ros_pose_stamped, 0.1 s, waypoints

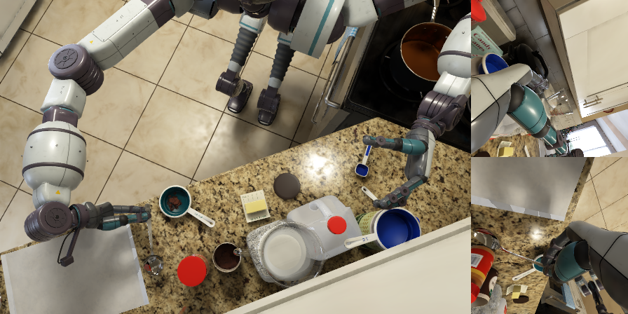R 839 -53 100, -44 85 -28, -13 -37 -92, 0, tips 22 50 153, 35 66 154, 10 67 154. L 530 448 338, 57 -80 16, -82 -56 11, 119, tips 21 14 152, 30 -130 154, 6 -130 154. Camera 786 212 1101, -20 -9 -98, -40 92 0
right_pose: {position: {x: 0.8388, y: -0.0527, z: 0.0998}, orientation: {x: -0.796, y: -0.078, z: 0.225, w: 0.557}}
right_gripper: {position: 0.0000}
right_thumb: {thumb_x: 0.0221, thumb_y: 0.0499, thumb_z: 0.1529}
right_index: {index_x: 0.0347, index_y: 0.0658, index_z: 0.1538}
right_middle: {middle_x: 0.0099, middle_y: 0.0674, middle_z: 0.1545}
left_pose: {position: {x: 0.5299, y: 0.4475, z: 0.3382}, orientation: {x: 0.593, y: -0.265, z: 0.656, w: 0.385}}
left_gripper: {position: 0.1190}
left_thumb: {thumb_x: 0.0214, thumb_y: 0.0135, thumb_z: 0.1519}
left_index: {index_x: 0.0299, index_y: -0.1296, index_z: 0.1536}
left_middle: {middle_x: 0.0058, middle_y: -0.1301, middle_z: 0.1545}

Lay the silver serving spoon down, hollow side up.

right_pose: {position: {x: 0.8612, y: -0.0591, z: 0.0575}, orientation: {x: -0.821, y: -0.168, z: 0.162, w: 0.522}}
right_thumb: {thumb_x: 0.0238, thumb_y: 0.0719, thumb_z: 0.1438}
right_index: {index_x: 0.0310, index_y: 0.0534, index_z: 0.1490}
right_middle: {middle_x: 0.0075, middle_y: 0.0574, middle_z: 0.1489}
left_pose: {position: {x: 0.5295, y: 0.4475, z: 0.3385}, orientation: {x: 0.593, y: -0.265, z: 0.656, w: 0.385}}
